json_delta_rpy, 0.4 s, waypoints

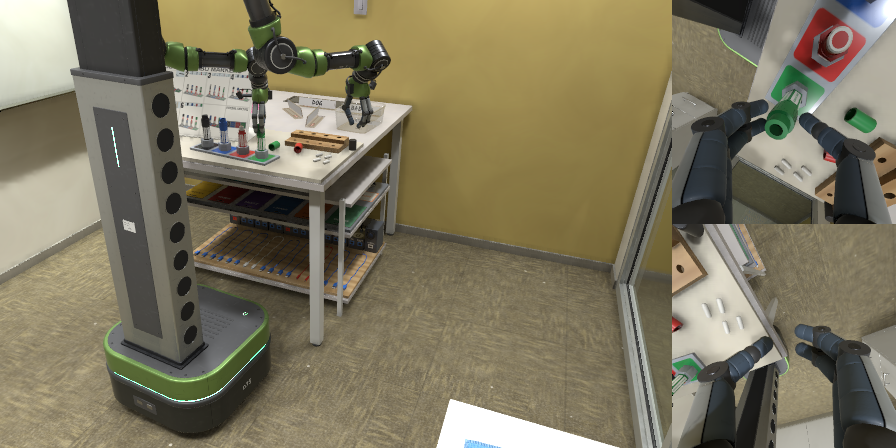R 483 -405 937, 0 0 -100, -25 -97 0, 24, tips 0 -21 145, 12 20 147, -12 20 147. L 404 -63 883, -23 -11 -97, 88 40 -25, 34, tips 0 26 145, 12 -25 147, -12 -25 147. Base. Camera -1124 -1146 1437, 80 40 -45, 46 -89 2

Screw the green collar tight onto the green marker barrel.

{"right": {"position": {"x": 0.1, "y": -0.2, "z": -0.1}, "thumb": {"thumb_x": 0.0, "thumb_y": -0.3, "thumb_z": 0.1}, "index": {"index_x": 0.0, "index_y": -0.2, "index_z": -0.7}, "middle": {"middle_x": 0.0, "middle_y": -0.1, "middle_z": 0.1}}, "left": {"position": {"x": -2.0, "y": 1.5, "z": -0.2}, "rotation": {"roll": 0.3, "pitch": 0.0, "yaw": 57.3}, "thumb": {"thumb_x": 0.0, "thumb_y": -0.2, "thumb_z": -0.1}, "index": {"index_x": 0.0, "index_y": -0.1, "index_z": -0.1}, "middle": {"middle_x": 0.0, "middle_y": 0.1, "middle_z": -0.1}}, "base": {"forward": 0.0, "left": 0.1, "turn_left": 0.0}}
